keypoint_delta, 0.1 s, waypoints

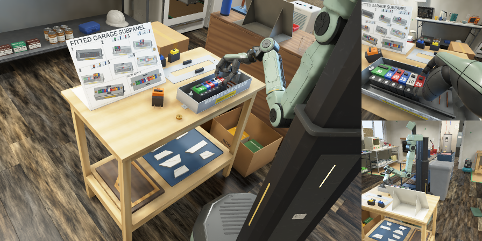R 277 717 1195, -38 87 -32, -66 -1 75, 22, tips 22 28 148, 21 85 150, 8 54 76, -13 52 68. Base. Camera 797, 7 64 76, 99 -10 0

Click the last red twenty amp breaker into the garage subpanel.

R497507499500501503506502496t500499500i500500501m500500501r500500500 B500500501
